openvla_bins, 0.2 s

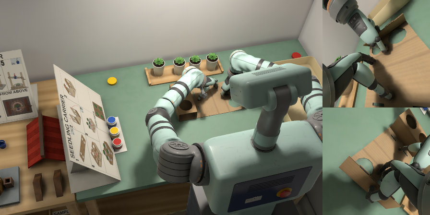R 327 -66 1714, 49 41 77, -85 45 29, 24, tips 14 14 90, 13 66 92, 5 36 62. L 211 -67 1723, 0 57 82, -76 53 -37, 81, tips 13 13 102, 18 -92 103, 3 -92 104. Base. Camera 1363, 1 -59 -81

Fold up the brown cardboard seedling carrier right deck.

132 112 106 126 124 131 44 129 134 127 130 120 126 128 128 126 128 128 128 128 128 128 255 128 128 128 128 128 128 128 128 128 128 128 128
